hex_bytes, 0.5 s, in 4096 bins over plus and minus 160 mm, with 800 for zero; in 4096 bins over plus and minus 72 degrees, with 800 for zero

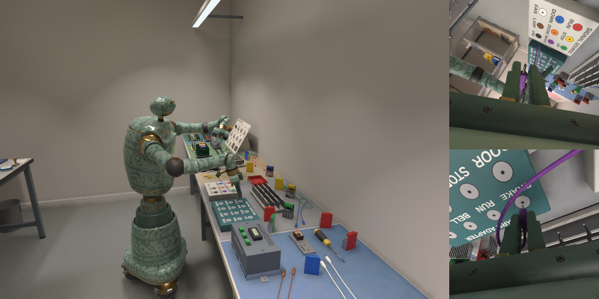R 78 641 1326, 30 95 -1, 2 1 100, 10. L -50 468 1693, -21 63 -75, 94 34 3, 11. Base. Camera 730, 0 28 96, 100 1 0

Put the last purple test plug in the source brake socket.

81E80089B800800800FFF7FA7FD802800800800FEE800800800
